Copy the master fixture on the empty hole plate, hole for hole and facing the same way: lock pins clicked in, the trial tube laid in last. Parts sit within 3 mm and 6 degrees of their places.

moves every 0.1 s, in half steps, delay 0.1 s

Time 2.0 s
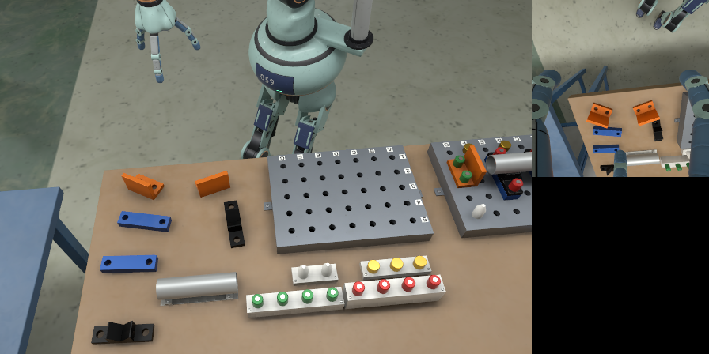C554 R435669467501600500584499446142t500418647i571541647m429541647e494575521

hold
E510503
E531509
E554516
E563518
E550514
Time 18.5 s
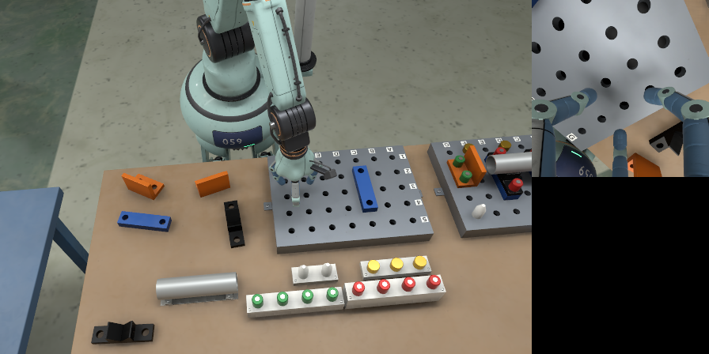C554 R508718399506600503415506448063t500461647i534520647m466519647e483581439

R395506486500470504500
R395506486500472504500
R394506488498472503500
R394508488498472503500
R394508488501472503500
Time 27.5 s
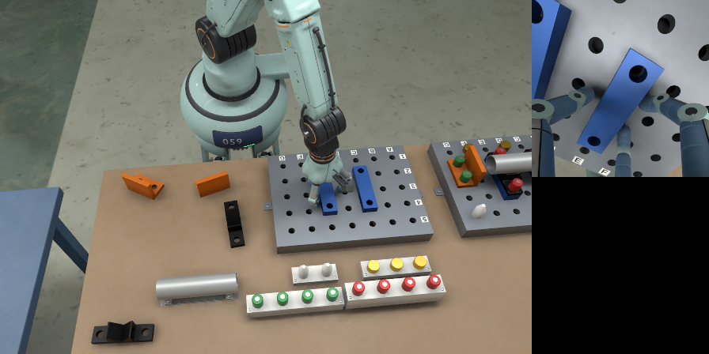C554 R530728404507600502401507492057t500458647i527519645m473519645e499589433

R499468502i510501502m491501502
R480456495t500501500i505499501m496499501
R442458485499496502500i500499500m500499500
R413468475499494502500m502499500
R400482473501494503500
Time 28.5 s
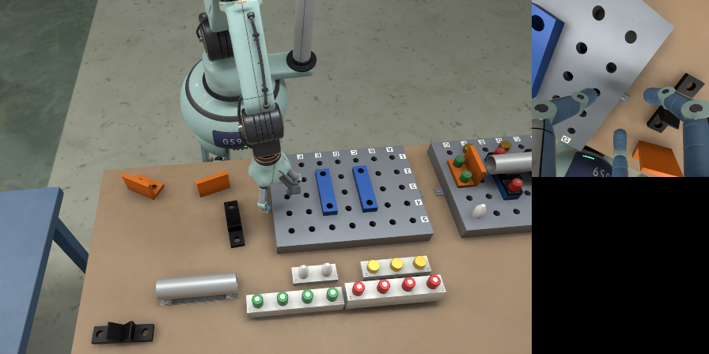C554 R494718394506600501401507485062t500461647i534519647m466519647e478582437

R398524474500494504500
R414532476498496503500
R444536484499496502500
R472530493
R489514496
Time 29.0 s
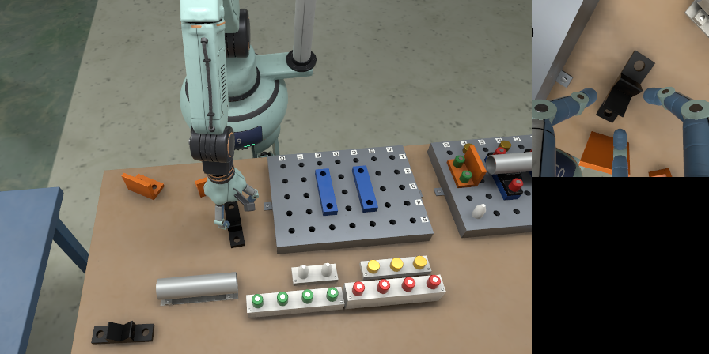C554 R472725388506600502402506480062t500461647i534519647m466519647e471587428

hold
hold
hold
R502514501499502502500
R501526503
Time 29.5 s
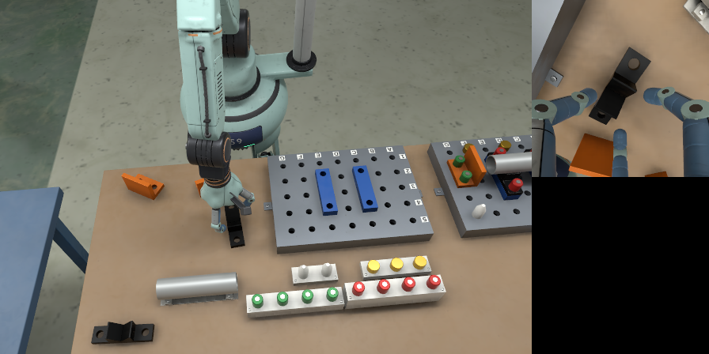C554 R472727387505600501402505480062t500461647i534519647m466519647e471588427

R502534501499502502500
R502536501
R500532500
R500524500
R500518500
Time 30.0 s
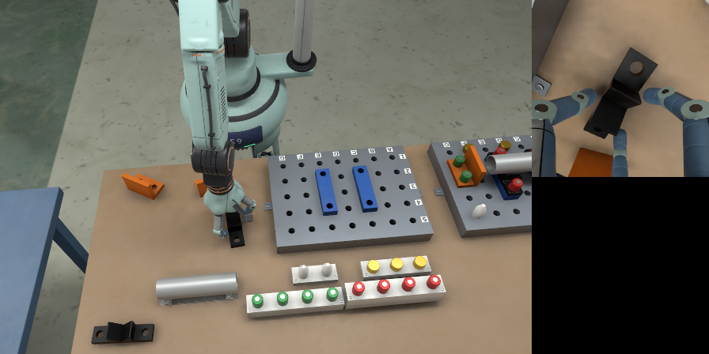C554 R472735388504600501402504481062t500461647i534519647m466519647e471593420

R500512500
hold
R500502500
hold
hold
R501500498501500498500t500512500i489494500m511494500
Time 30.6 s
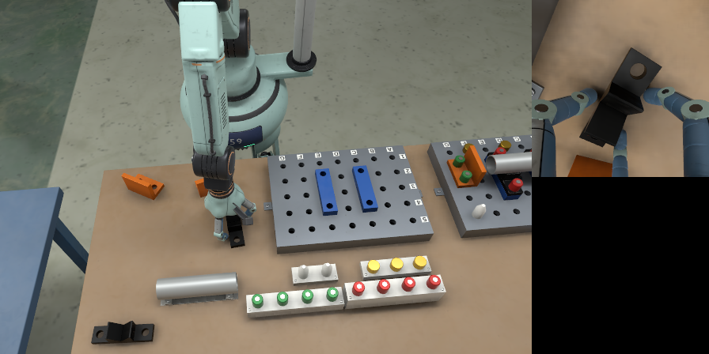C554 R472738388504600501402504481062t500461647i534519647m466519647e471594419

R499500497
Rt500512500i489494500m511494500
Rt500506498i496497498m504497498
Rt500516494i486490493m514490493
Rt500525489i476484486m524484486
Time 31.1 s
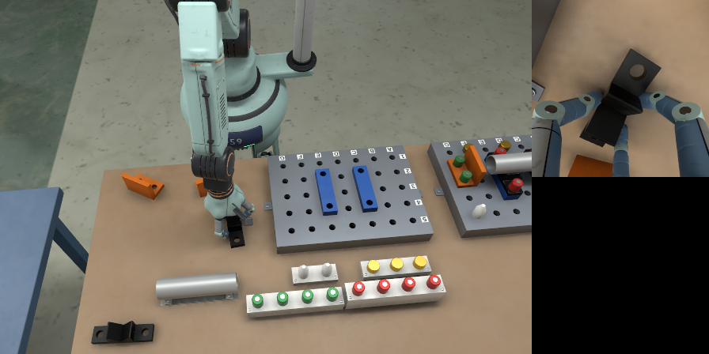C554 R472738388505600501402505481042t500468647i523515646m477515646e471594419

Rt500528487i475482484m525482484
Rt500528487i483482489m517482488
R500500500t500526488i492482493m509482492
Ri495481494m505481493
Rt500527488i496481494
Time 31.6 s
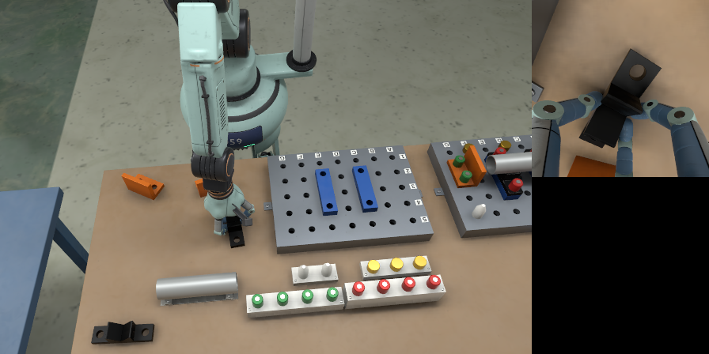C554 R472738387505600501402505481029t500468647i511514642m489514642e471594419

Ri497480494m504480494
R500498500
R502492501i498480494m503479494
R508474502
R520454505t500527488i486486489m514485489
R546442512500502500500
R574436519501504498500
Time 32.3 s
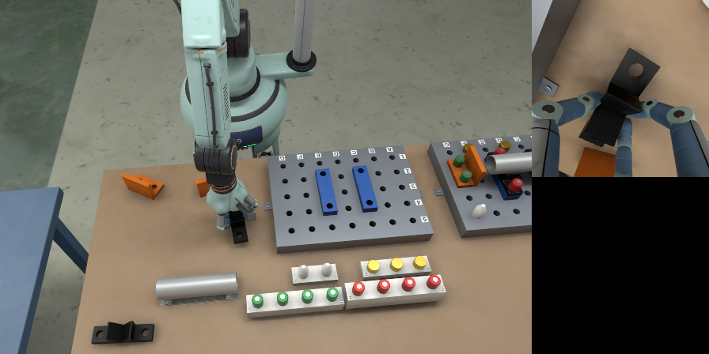C554 R477730389504600501402504482028t500468647i510514642m491514642e473589426

R592442525501504498500
R599454524501504498500i492485492m509484491
R601464525501504498500
R602470526501506498500i491485492m510485491
R604476527
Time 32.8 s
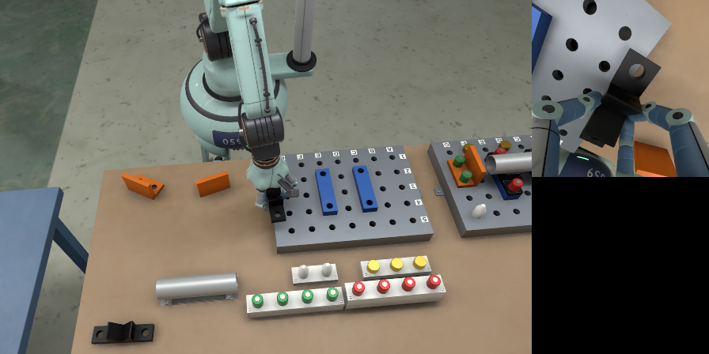C554 R503718396504600501401504486027t500468646i508514641m492514641e483582438

R607480527499504497500
R605488526499504497500
R597496523501504498500
R571512520
R542522510502502497500
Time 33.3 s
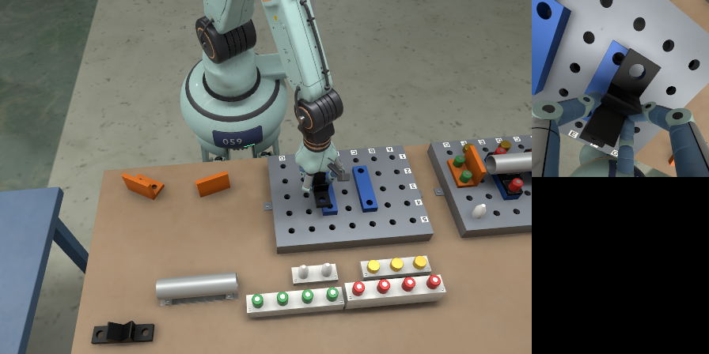C554 R529717404503600500401503489026t500468646i508514641m492514641e494583440

R516516504
hold
hold
hold
R500502500498502496500
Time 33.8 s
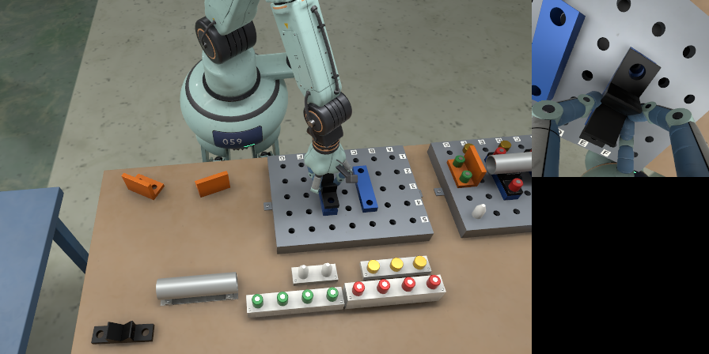C554 R531720404505600501401505490026t500468646i508514641m492514641e496584439

R498506499496504495500
R497508501498504496500
R500506500
R500504500
R500500500
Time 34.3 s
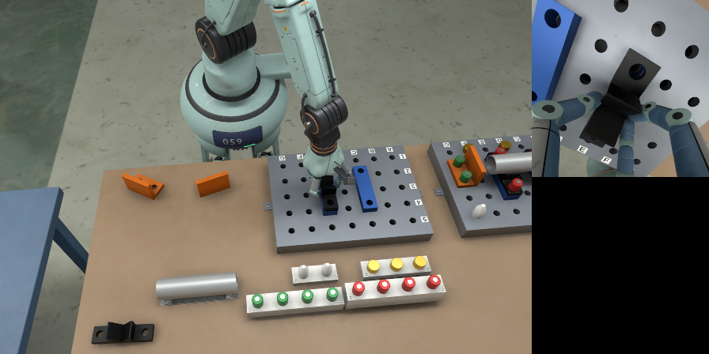C554 R531722404507600499401507492026t500468646i508514641m492514641e496585438

R500498500
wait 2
R499496502
hold
R497498501
hold
R499496502
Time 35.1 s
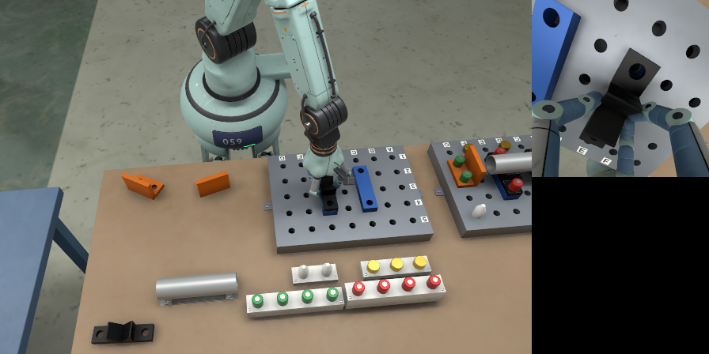C554 R530723404507600499401507492026t500468646i508514641m492514641e496585437

hold
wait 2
R500500500t500514495i495493496m505493496
Rt500501500i499500500m501500500
Rt500498500i502501500m498501500
Rt500496500i504502501m496502501
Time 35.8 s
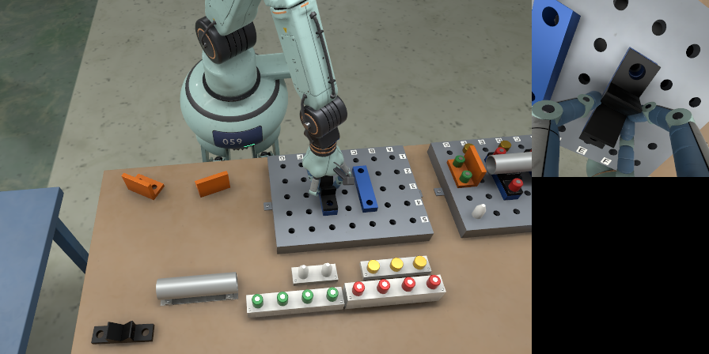C554 R530723404507600499401507492028t500467647i508515641m492515641e496585437

Rt500490500i517506503m483506503
Rt500490499i524506504m476507504
Rt500496500i519504504m480504504
Rt500503500i511501503m489501503
R500488500i505499501m495499501
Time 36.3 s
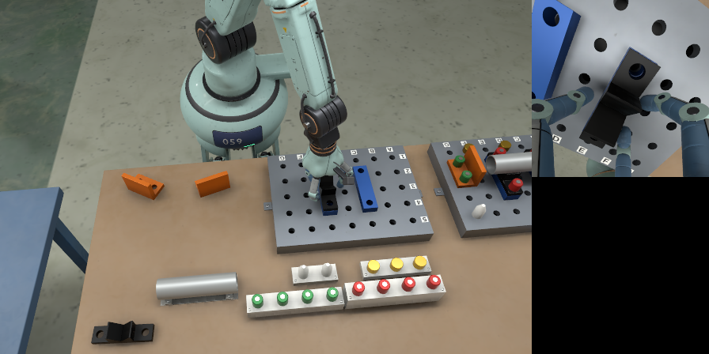C554 R530723404507600499401507492061t500457646i530520645m470521645e496585438

R500468500i503499501
R497446498500496500500m499499500
R491430492500490500500
R472430480499482502500
R447438460501474503500m499500500
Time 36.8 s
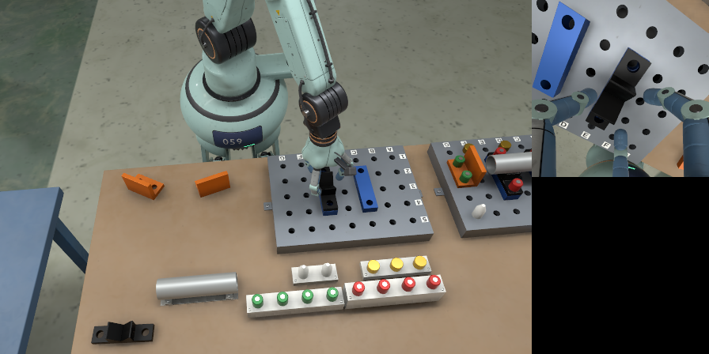C554 R529710403508600499401507487062t500461647i534519646m467520646e488579447

R427454447501470503500
R417472439498470503500
R412486436500468504500
R413496434500468504500
R413502434498470503500
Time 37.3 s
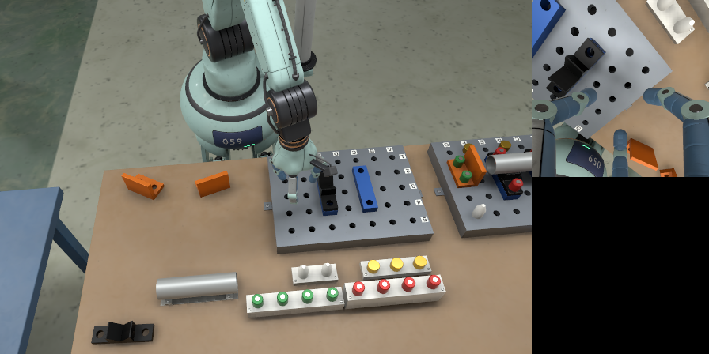C554 R508700387506600501409506459062t500461647i534519647m466520646e481579444

R412506436498470503500
R412510436500468504500
R413512434500468504500
R415514435499470502500
R414516437499470502500
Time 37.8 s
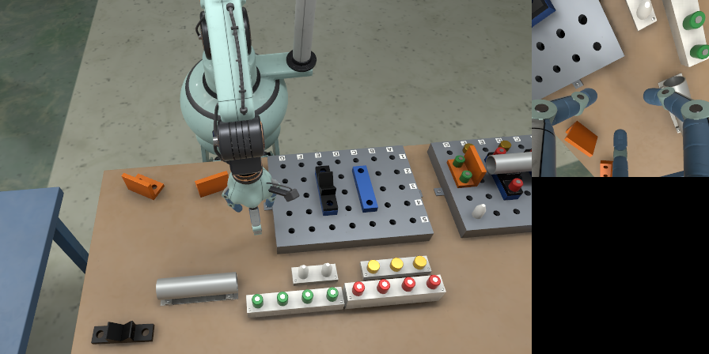C554 R485702369504600502425505434062t500461647i534519647m466520646e475584432

R414518437498468503500
R414520437498468503500
R414522437499470502500
R414524437499470502500
R416524438501468503500
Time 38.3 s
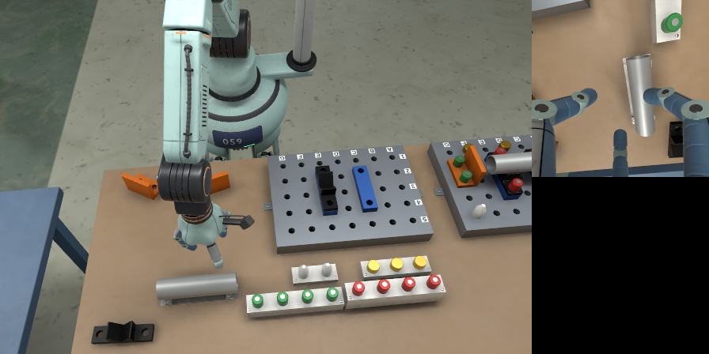C554 R462708351504600503448504415062t500461647i534519647m466520646e466596418

R417524439501468503500
R417526439499470502500
R417528439499470502500
R417530439499470502500
R417532439499470502500
